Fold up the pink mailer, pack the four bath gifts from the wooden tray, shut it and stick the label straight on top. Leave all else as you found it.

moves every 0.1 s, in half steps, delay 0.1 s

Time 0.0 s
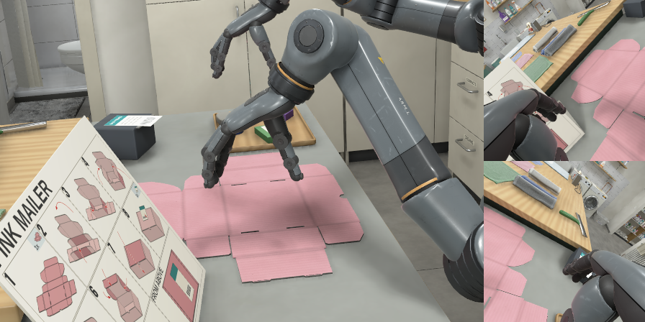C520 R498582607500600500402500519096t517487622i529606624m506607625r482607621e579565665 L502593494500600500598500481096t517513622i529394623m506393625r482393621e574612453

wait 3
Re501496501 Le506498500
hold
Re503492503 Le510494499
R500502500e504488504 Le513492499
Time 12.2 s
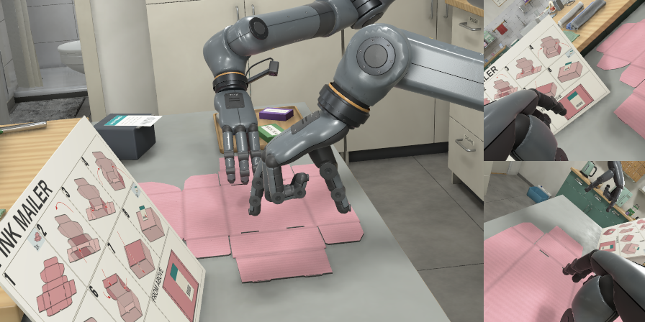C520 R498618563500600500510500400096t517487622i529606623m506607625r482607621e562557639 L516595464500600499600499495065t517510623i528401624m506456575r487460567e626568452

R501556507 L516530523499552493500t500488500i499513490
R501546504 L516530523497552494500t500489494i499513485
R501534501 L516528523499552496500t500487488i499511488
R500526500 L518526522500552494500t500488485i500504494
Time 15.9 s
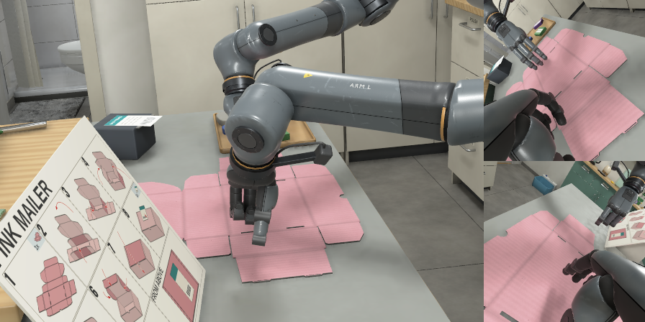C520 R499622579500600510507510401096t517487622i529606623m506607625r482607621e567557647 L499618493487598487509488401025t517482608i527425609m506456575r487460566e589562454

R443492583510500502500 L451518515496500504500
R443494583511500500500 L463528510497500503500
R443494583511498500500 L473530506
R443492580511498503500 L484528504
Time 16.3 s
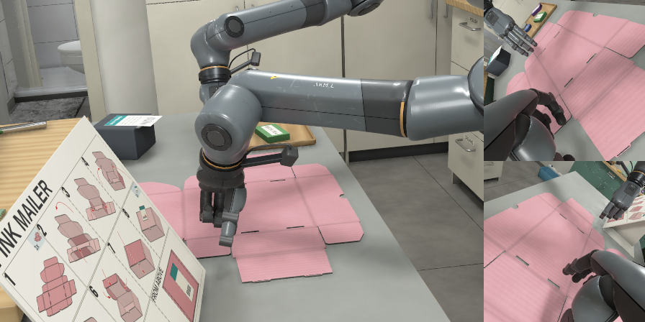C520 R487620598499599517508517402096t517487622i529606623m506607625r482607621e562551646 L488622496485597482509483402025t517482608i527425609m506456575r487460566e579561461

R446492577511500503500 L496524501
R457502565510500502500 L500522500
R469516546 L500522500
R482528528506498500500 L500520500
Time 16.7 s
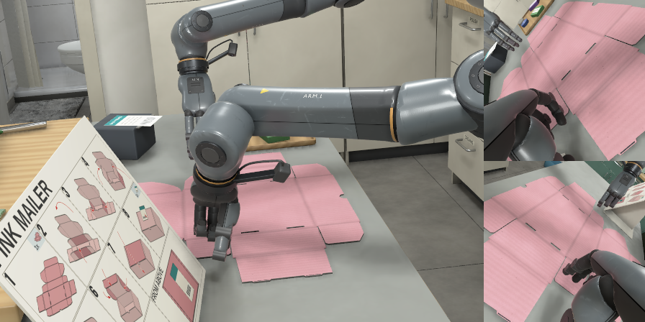C520 R476619615498597524509524403096t517487622i529606623m506607625r482607621e555546642 L486627497485597481509483402025t517482608i527425609m506456575r487460566e577562464

R492532512 L500520500
R499532501501500501500 L501520501
R501532499 L501520501
R503524500 L501514499
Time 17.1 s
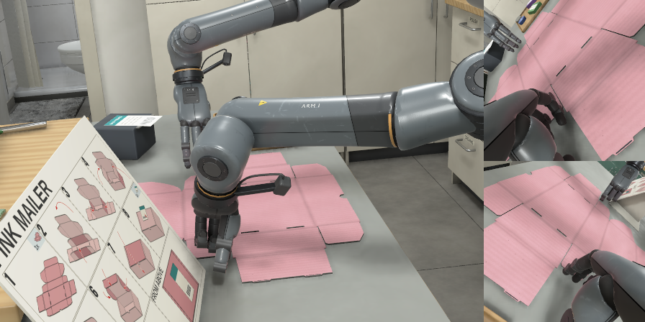C520 R473626618498597526509526404096t517487622i529606623m506607625r482607621e552546636 L486632497484597481510483402025t517482608i527425609m506456575r487460566e577562466

R500512500 L503510497
Rm500501500
hold
hold
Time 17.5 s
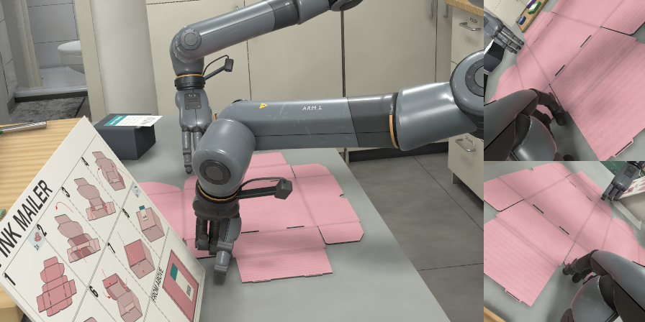C520 R474628618497597525509525404096t517487622i529606623m506606624r482607621e552547634 L486633497484597482510484402025t517482608i526426608m506456575r487460566e577563467

R506504497 L504506499i500498501
R513504491m500502501 L510504499
R523504489e520506530 L520502495i500497502
R532504487501502499500 L527502491499502499500
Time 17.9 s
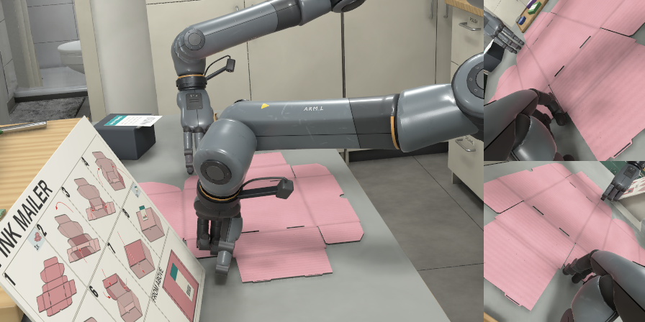C520 R475628617497597525509525404096t517487622i529606623m506605625r482607621e553548637 L487633497484597482510483402025t517482608i526426608m506456575r487460566e577563466

R536504489m500504500 L529504487
R536504489 L526506487499502499500
R534504487501502499500m500504499 L525506485
R533504486 L526506487499502499500
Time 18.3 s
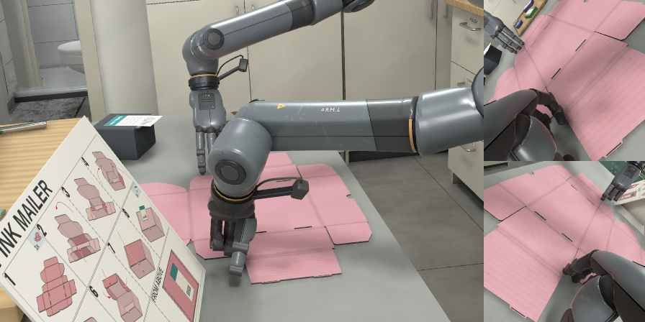C520 R482628615497597525508526404096t517487622i529606623m506606625r482607621e559550644 L492632495484597482508483402026t517482608i527424610m506456575r487460566e582564462

R533504486m500504499 L527504485
R534504487 L527506485500502500500i500499500
R534504487501502499500m500504499 L526506487i500500499
R533504486m500504499 L526506487497502500500
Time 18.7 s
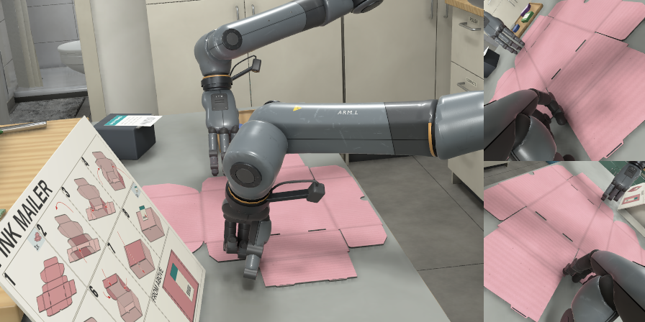C520 R489628612497597526507526404096t517487622i529606623m506607625r482607621e564551649 L498632492484597483507484402025t517482608i527425609m506456575r487460566e587564459

R534504487 L526506487
R533504488500500497500 L526504487499502499500i500500501
R522504491 L516504491
hold
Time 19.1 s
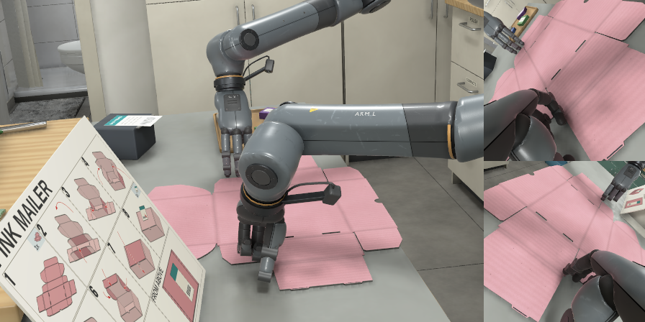C520 R495628609498597525506525403096t517487622i529606623m506608624r482607621e569552653 L503632489483597482506483402025t517482608i527425608m506456575r487460566e592564455

R503504497501500499500 Li500499501
hold
hold
R496486501m500503500 L500496497i500498501
R491468503501498499500 L500484497
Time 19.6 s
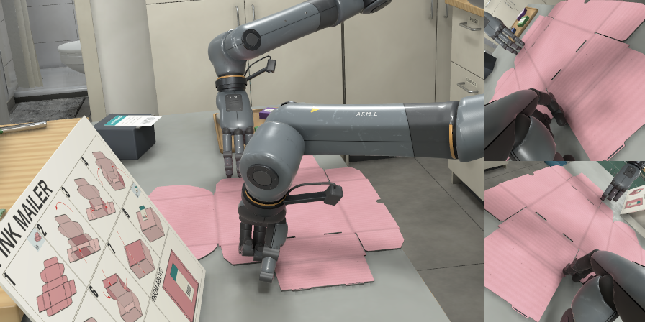C520 R495628609498597525505525403096t517487622i529606623m506608624r482607621e570552654 L503632489484597483506483402025t517482608i526426609m506456575r487460566e593564455

R490450495m500499500 L497472497500498500500
R498448480497498500500m500497500 L500466497i500501500
R513468450493498498500 L514468495506498497500i500501499
R530494418487498498500 L529474490512498495500
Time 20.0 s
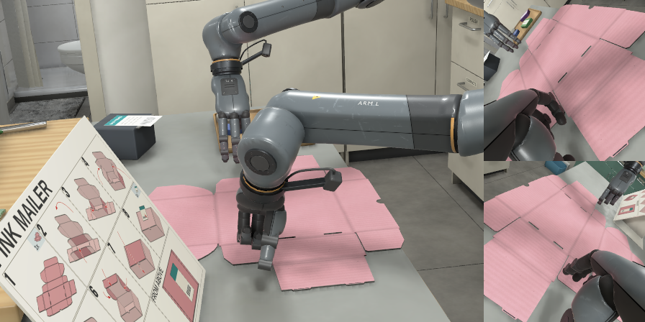C520 R494618606498597524507524403096t517487622i529606623m506608624r482607621e568549655 L503626489484597483507484402025t517482608i527425610m506456575r487460566e593563453

R542508398485498498500 L542486486516498491500
R543510391485500498500e504524480 L549494485517498489500
R543510391486500500500 L553498483520500489500
R545510393486500500500 L551500485520500489500
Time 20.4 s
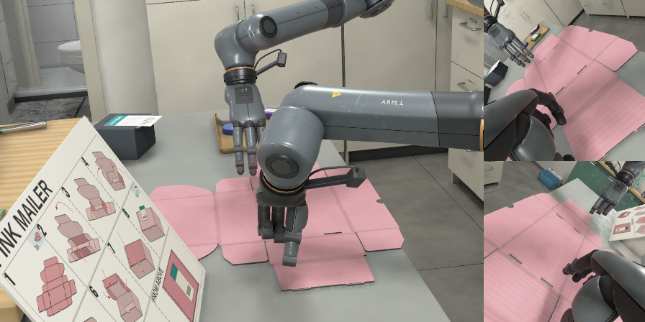C520 R503620583499599514508514401096t517487622i529606623m506607624r482607621e569554652 L513623486491599494507495400025t517482608i527425609m506456575r487460566e600562449

R542510401485500498500 L547500486516500491500
R537510414486500500500 L542500486514500492500
R531508427489500500500 L534500490513500493500
R523506443492500500500 L526500492510500493500
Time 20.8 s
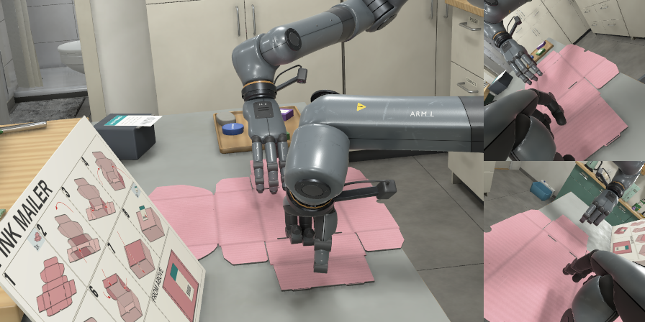C520 R511622562500600504508504400096t517487622i529606623m506607624r482607621e570560645 L523623484496600507507507401025t517482608i527425609m506456575r487460566e608562446

R514504468494500500500 L514500495
L504500499
R500500500
hold
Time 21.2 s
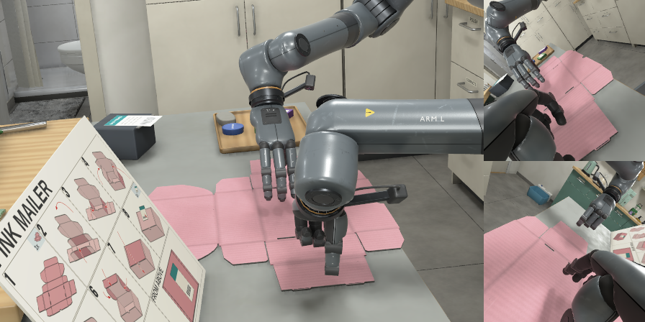C520 R514623556500600500508500400096t517487622i529606623m506607624r482607621e570563642 L526623483499599510507510401025t517482608i527425609m506456575r487460566e610561446

hold
hold
R500516500 L501518501
R501534501 L501534504
R503538500 L500540506
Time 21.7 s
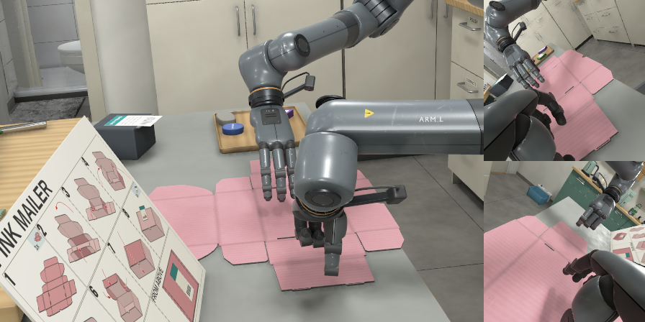C520 R514624556500600500508500400096t517487622i529606623m506607624r482607621e570563642 L526625483499599510507510401025t517482608i527425609m506456575r487460566e610562446

R500532500500502500500 L500538506
R500526500 L503530503
R501522501 L501520501500500500500
R500520500 L501516501
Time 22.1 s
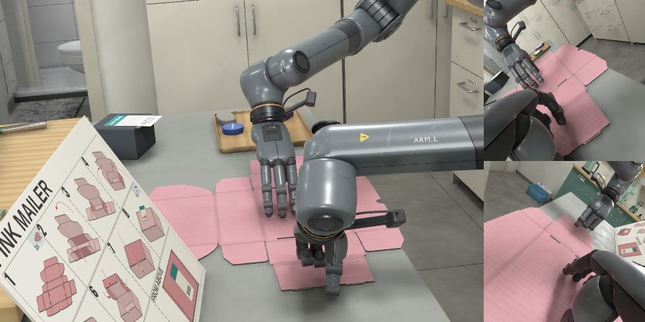C520 R514631556500600500507500400096t517487622i529606623m506607624r482607621e571565640 L526633484499599510507510401025t517482608i527425609m506456575r487460566e609564449

R501526501m500500501 L500516500
R501526501 L499516501
Lt500500501
Rm500501502
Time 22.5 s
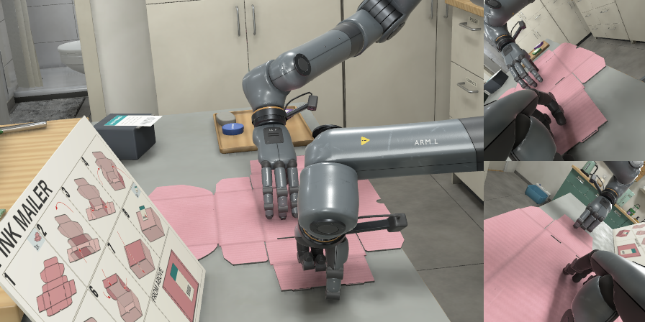C520 R514632555499600498507498400096t517486621i529606623m506606624r482607621e572565639 L526634484498600510507510401025t517482607i527425609m506456575r487460566e608564449

Rt501502501m500502502
L500514503
Rt501503501 L500512508t500501502
R500526503m500503501 L498510515
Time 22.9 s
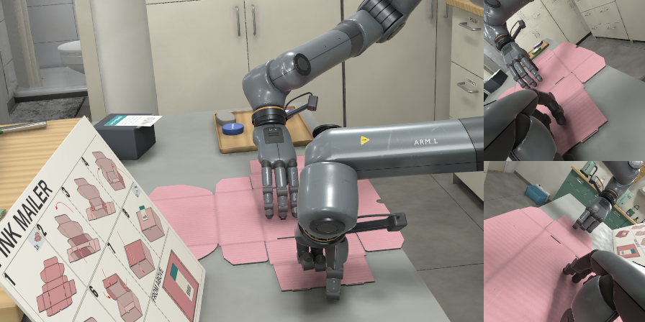C520 R514632555499600497507497400096t517486621i529606623m506605624r482607621e572566639 L526634484498600509508509401025t517482607i527425609m506456575r487460566e608565449

L496508520
Rt501504501m500504501 L496508520
L497504514504500499500
Rm500505501 L497500514
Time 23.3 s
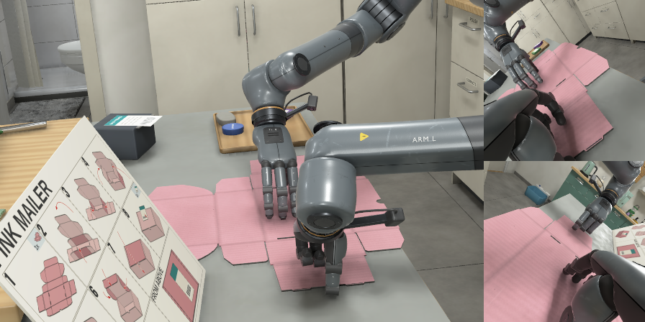C520 R514632555499600497507497400096t517486621i529606623m506605624r482607621e572566639 L526633487499600509508509401027t518484608i527425609m506456575r487460566e608565450

L497496514507500499500t500498500
L498490513t500496499
R501526504m500506501 L495486513508502500500
Rt500504501 L495484513508502500500t500493497
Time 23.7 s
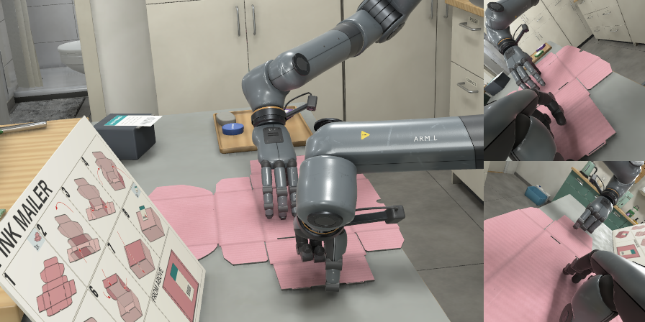C520 R514632555499600497507497400096t517487621i529606623m506605625r482607621e572566640 L526632488499599512508512401030t517487610i527425609m506456575r487460566e609565450

Rt500503501m500506500 L497482514510500499500t500492497
Rt499500500m500507500 L495480515511500500500t500491496
Rt499498499 L495482518511502500500t500490496
Rt499496498 L495482521513502499500t500490496
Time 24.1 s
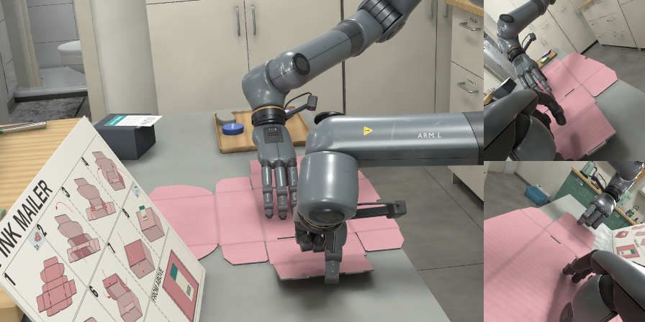C520 R514632555499600497507497400096t517487621i529606623m506606625r482607621e572566640 L526627488498598518508518402029t517487609i527425609m506456575r487460566e609565449

Rt499496498 L495482527516502499500t500490496
Rm500508499 L495486530517502501500t500490496
L493488525516500499500t500495498
Rm500503500 L495484513514500500500t500503501
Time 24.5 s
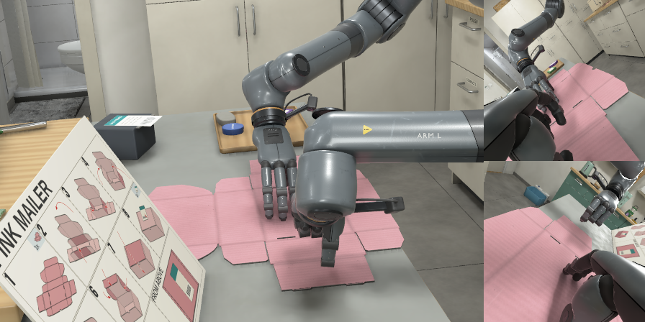C520 R514632555499600496507497400096t516484620i529606623m506611624r482607621e572566640 L525623493498596528507528404019t518477605i527425609m506456575r487460566e610565450

R500524503t500498499m500501500 L498486510511500500500t500506502
Rt501498499m500500501 L497488511511500500500t500505502
Rm500500501 L495490513510500499500
Rm500499501 L495494510507500499500
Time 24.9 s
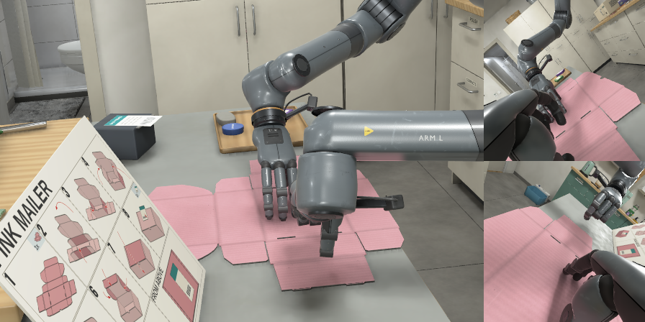C520 R514632555499600497507497400096t516484619i529606623m506611624r482607621e572566639 L525619496497593536506536407024t517482607i527425609m506456575r487460566e610566451

L496490504500500500500
Rm500498502 L496484498494500500500
Rm500498502 L486478494489500500500
Rm500497502 L472480493485500498500
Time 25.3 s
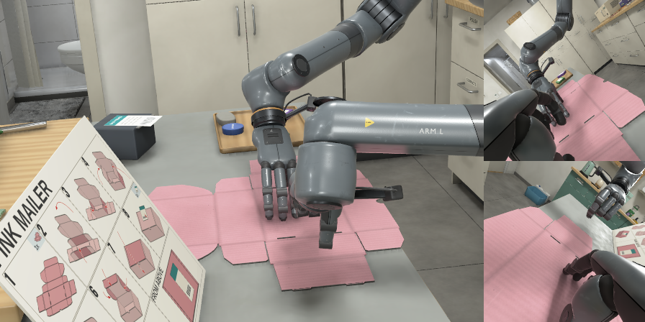C520 R514632555499600497507497400096t517484619i529606623m506610624r482607621e572566639 L525616497497594535507535407025t517482607i527425609m506456575r487460566e610566450

L450490500483500497500
Rm500497502 L429502506483500497500
Rm500496502 L413510515482500498500
L410518521482500501500
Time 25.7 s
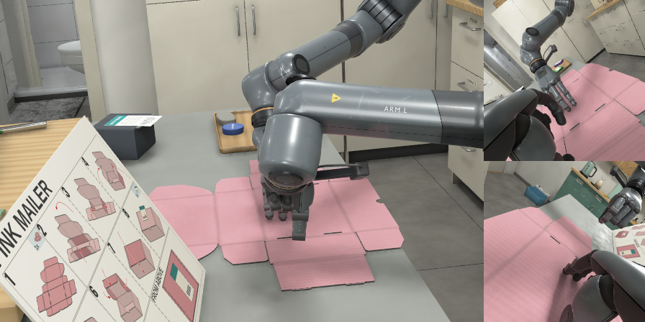C520 R514632555499600497507497400096t517483619i529606623m506609624r482607621e572566639 L513614497499597523507523403025t517482607i527425609m506456575r487460566e600564451

R501524507m500496502 L425532529484500501500
L445544532489500500500
Rm500495502 L464544528492500500500
L475534520493500501500
